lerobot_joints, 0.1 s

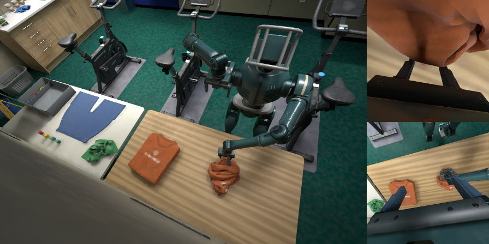R joints -8 139 52 108 -32 100 -129, 289 -201 1346, 0 0 -100, 0 100 0, 110. L joints 86 -8 -124 67 -80 57 -94, 444 -68 844, 0 0 -100, 21 -98 0, 58. Torso joints 470. Base. Camera 898 -26 2079, -43 -32 -85, -41 90 -13
{"right_j1.pos": -8.5, "right_j2.pos": 138.6, "right_j3.pos": 52.2, "right_j4.pos": 108.0, "right_j5.pos": -31.7, "right_j6.pos": 100.1, "right_j7.pos": -128.7, "right_grip.pos": 100, "left_j1.pos": 85.7, "left_j2.pos": -8.0, "left_j3.pos": -124.4, "left_j4.pos": 67.2, "left_j5.pos": -80.2, "left_j6.pos": 57.4, "left_j7.pos": -94.2, "left_grip.pos": 52, "t1.pos": 470.2, "forward.pos": 0.0, "left.pos": 0.0, "turn_left.pos": 0.0}

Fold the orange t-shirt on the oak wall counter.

{"right_j1.pos": -8.4, "right_j2.pos": 138.6, "right_j3.pos": 52.2, "right_j4.pos": 107.9, "right_j5.pos": -31.7, "right_j6.pos": 100.2, "right_j7.pos": -128.7, "right_grip.pos": 100, "left_j1.pos": 83.9, "left_j2.pos": -7.5, "left_j3.pos": -122.9, "left_j4.pos": 66.5, "left_j5.pos": -82.5, "left_j6.pos": 58.4, "left_j7.pos": -94.1, "left_grip.pos": 52, "t1.pos": 469.7, "forward.pos": 0.0, "left.pos": 0.0, "turn_left.pos": 0.0}
